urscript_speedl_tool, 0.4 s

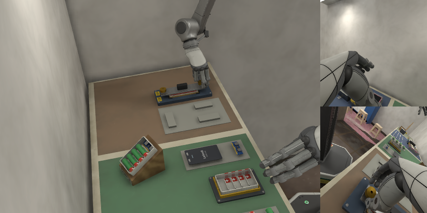R 83 893 1401, -1 100 -1, 29 0 -96, 35, tips 14 25 134, 25 76 135, 7 76 135, -11 43 71. L 184 604 619, -80 59 13, 43 40 81, 104, tips 9 10 133, 25 -112 135, 7 -113 135, -11 -113 131. Base. Camera 944, -6 58 81, 99 10 0

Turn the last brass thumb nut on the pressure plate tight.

speedl(in_tool([0.004, -0.003, 0.001, 0.02, 0.01, -2.15]), a=5) # right
rq_move(180) # right
set_thumb([-0.001, -0.003, 0.000]) # right
set_index([0.000, -0.015, 0.001]) # right
set_middle([0.000, -0.019, 0.000]) # right
set_ring([0.000, 0.000, 0.000]) # right
speedl(in_tool([0.000, 0.000, 0.000, 0.00, 0.00, 0.00]), a=5) # left
rq_move(0) # left
set_thumb([0.000, 0.000, 0.000]) # left
set_index([0.000, 0.000, 0.000]) # left
set_middle([0.000, 0.000, 0.000]) # left
set_ring([0.000, 0.000, 0.000]) # left
set_base([0.000, 0.000, 0.000])
